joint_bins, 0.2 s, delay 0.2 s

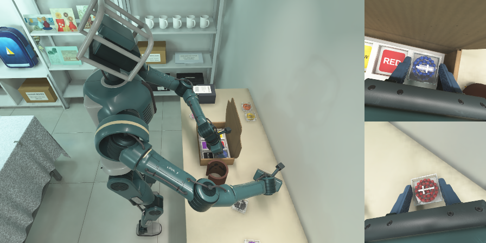R joints 68 36 -90 50 -55 36 -59, 663 -236 30, 47 52 -72, 75 -66 1, 57. L joints 60 4 -88 85 31 -80 -101, 486 -76 33, 50 -6 -86, -11 -99 1, 61. Torso joints 474. Base. Camera 183 -682 960, 10 67 -73, 99 -14 0

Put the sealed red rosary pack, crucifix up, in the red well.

132 157 126 175 122 110 144 109 133 136 133 147 134 116 129 141 128 128 128 128
